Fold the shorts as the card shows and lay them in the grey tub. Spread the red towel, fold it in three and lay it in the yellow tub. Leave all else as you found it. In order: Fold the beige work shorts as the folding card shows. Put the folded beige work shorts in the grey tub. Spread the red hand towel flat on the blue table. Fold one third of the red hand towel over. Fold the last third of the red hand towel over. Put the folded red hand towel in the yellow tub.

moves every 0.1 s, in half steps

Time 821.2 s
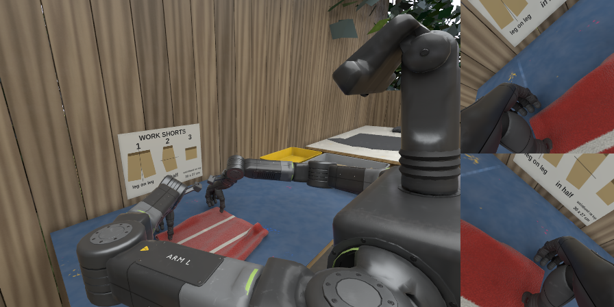C515 R483618466498600501432498573054t515512624i521581625m504582626r487582622l473583609e580573439 L441618424498600501568502427054t515488625i521419626m504419625r487418621l472416610e455564326

R503516497 L504516496
R503510497 L503510497
R501502499
hold
hold
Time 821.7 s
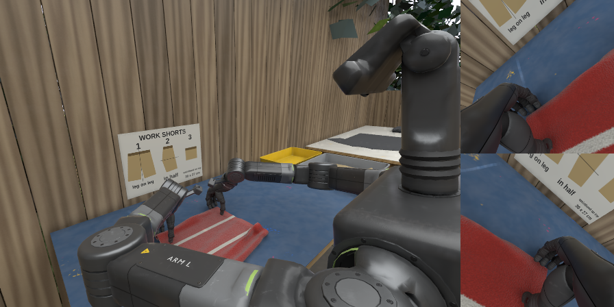C515 R483620466498600501432498573054t515512624i521581625m504582626r487582622l473583609e580575439 L442620424498600502568502427054t515488625i521419626m504419625r487418621l472416610e456565326

L501500499
R500500497 L501502499
R500504497 L501502499
R501506499 L501504499t501500500
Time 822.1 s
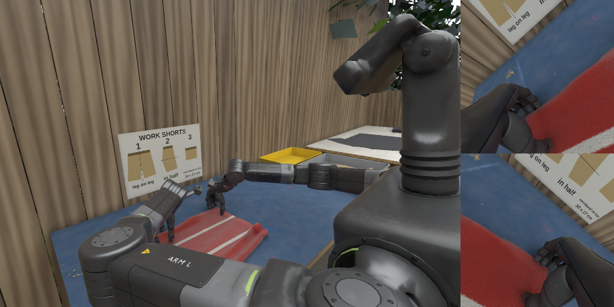C515 R483620466498600501432498573054t515512624i521581625m504582625r487582622l473583609e580575439 L442620424498600502568502427054t515488625i521419626m504419625r487418621l472416610e456565326

R501506499
R501506499
R501508499 L501504499
Rt500501501
L501506499
Lt501500500
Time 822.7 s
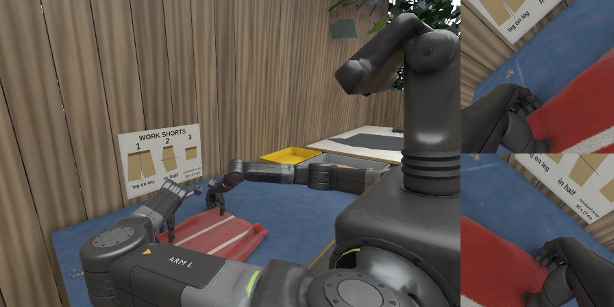C515 R483621466498600501432498573054t515512625i521581625m504581625r487582622l473583609e580575438 L442620424498600501568502427054t515488624i521419626m504419625r487418621l472416610e456566326

L501506499500500500500
Rt500501500
hold
Rt500502500i500497501m500497500r500497500l500497500 L501504499t501497500i500503500m500503500r500503500l500501500
R501506499t500505500i500495500m500495500r500495500l500494500 Lt500495500i500505500m500505500r500505500l500503500
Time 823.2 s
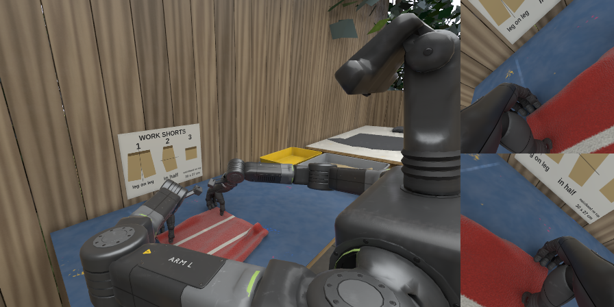C515 R483621466498600501432498573053t515512625i521580626m504580625r487580622l473582609e580575438 L442620424499600501568502427052t515488624i521420626m504420625r487420621l472417610e456566326

Rr500495500 Lm500505500r500505500
Ri500495500m500495500r500495500l500494500 Li500506500m500505500r500505500l500503499
Ri500495500m500495500r500495500l500494500 Lt501495500i500506500m500505500r500505500l500503499
Rt500505500i500495500m500495500r500495500l500495500 Li500506500m500505500r500505500l500504500
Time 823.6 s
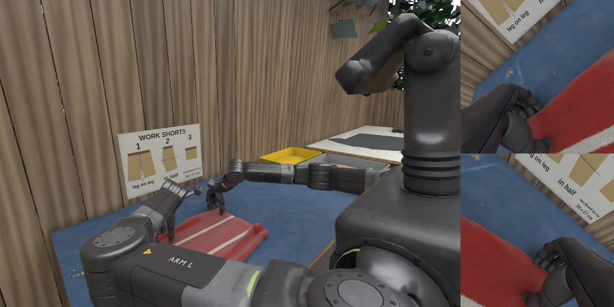C515 R483620466498600501432498573046t515513625i521574626m504574625r487574622l473574609e580575438 L442620424499600501568502427045t514487624i521427626m504427625r487426621l472421609e456566326

Ri500494500m500495500r500495500l500495500 Lt501500500i500507500m500505500r500505500l500506500
Rt500506500i500495500m500495500r500495500l500495500 Li500507500m500505500r500505500l500506500
Rt501506500i500495500m500495500r500495500l500495500 Li500507500m500505500r500505500l500505500
Rt501507500i500494500m500495500r500495500l500495500 Li500507499m500505500r500505500l500505500
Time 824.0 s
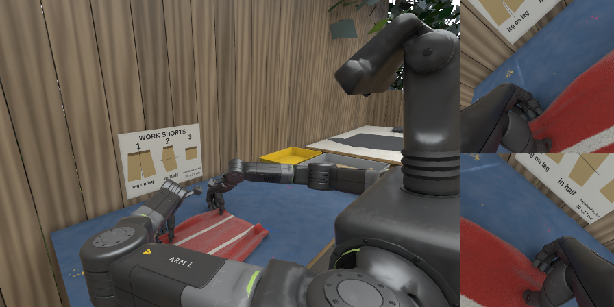C515 R483620466498600501432498573038t514516625i521568626m504569625r487567622l473568609e580575438 L442620424499600501568502427038t514487624i521435626m504433625r487432621l472428609e456566326

Rt501508500i500494500m500495500r500495500l500495500 L500506497i500507499m500505500r500505500l500505500
Rt500508500i500494500m500495500r500495500l500495500 Li500506500m500505500r500505500l500505500
Rt500508499i500494500m500495500r500494500l500495500 Li500505500m500505500r500505500l500505500
Rt500509499i500494500m500495500r500494500l500495500 Li500505500m500505500r500505500l500505500
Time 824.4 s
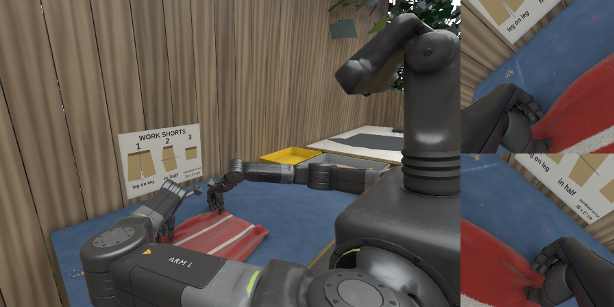C515 R483620466498600501432498573025t515522625i521561626m504563625r487561622l472562609e580575438 L442620424499600501568502427032t515487624i521442626m504439626r487438621l472434609e456566326

Rt500508499i500493499m500495500r500494500l500495500 Li500506500m500505500r500505500l501505500
Rt500506500i500493500m500495500r500494500l500495500 L501504499i499506500m500505500r500505500l501505500
Rt500506500i500493500m500495500r500494500l500495500 Li499507499m500506499r500505500l500505500
Rt500507500i500494500m500495500r500494500l500495500 Li500507498m500506499r500505500l500505500
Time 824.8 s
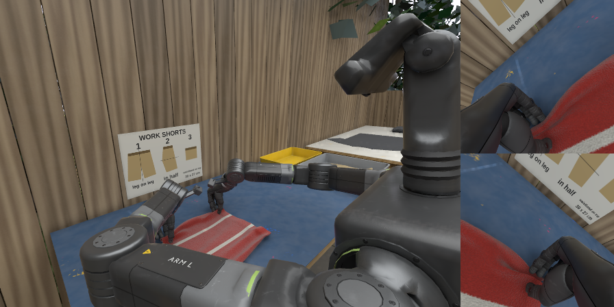C515 R483620466498600501432498573014t514527625i521555627m504557625r487553622l472555609e580575438 L442620424499600501568502427025t515487624i521449626m504446625r487445622l472441609e456566326

R504508498t500508500i500492498m500495500r500494500l500495500 Li500506498m500505500r500505500l500505500
Rt501508500i500492498m500495500r500494500l500495500 Li500504499m500504500r500505500l500505500
Rt501504499m500495500l501496500 L500506497m500504500r500505500l500505500
R503508500m500495500 Lt501489500i499500500m500501500r500505500l500507500
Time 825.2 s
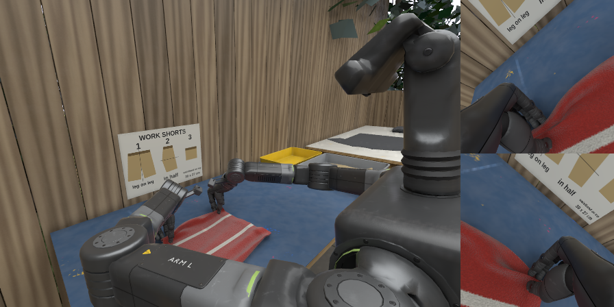C515 R483620466498600501432498573005t514530625i521549625m504551626r487547622l472550609e580575438 L442620424499600501568502427020t515487624i521452625m504451625r487451622l472447609e456566326

Rm500495500 Lt501478497i499506497m500503498
Rt501512498i499497499m500499499 Lt502468494i499511495m501505497
Rt502522494i499493497m500497497 Lt503469492i499513494m501507497
Rt504531489i498488494m500495496 Li498513494m501507497
